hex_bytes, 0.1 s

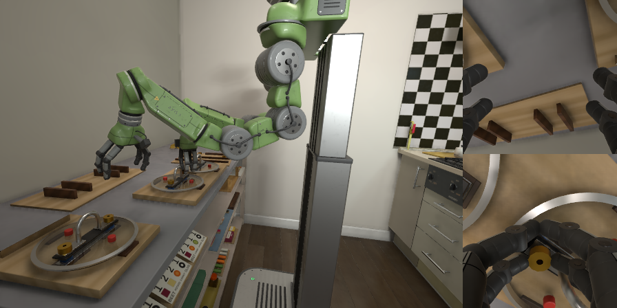R -177 275 914, 2 100 1, 48 0 -88, 0, tips 19 -6 146, 18 7 146, -18 17 146, -18 -18 146. L -321 194 642, -28 94 20, -57 0 -82, 96, tips 18 56 146, 18 -56 146, -18 -55 147, -18 56 147. Base. Camera 344, 1 22 98, 100 -3 0

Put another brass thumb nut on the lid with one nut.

800802804800800800FF98008008008008008008008008008008008008008008008008008003D9800800800800800800800800800800800800800800800
